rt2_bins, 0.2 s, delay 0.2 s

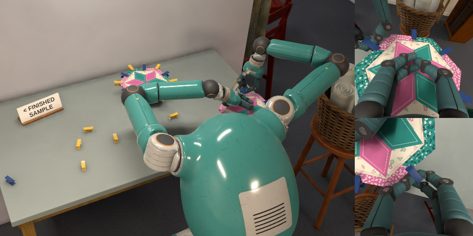R 421 -330 873, 7 10 -99, 89 44 11, 0, tips 0 -5 145, 12 14 148, -12 3 146. L 321 -279 883, -8 -82 -57, -99 0 13, 0, tips 0 10 145, 12 -2 146, -12 6 139. Base. Camera -897 738 2182, 65 -36 -67, -45 -89 5

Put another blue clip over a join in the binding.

0 128 128 128 128 128 128 255 128 128 128 128 128 128 128 128 128 128 128 128 128 128 128 255 128 129 128 128 128 128 128 127 128 128 128 128
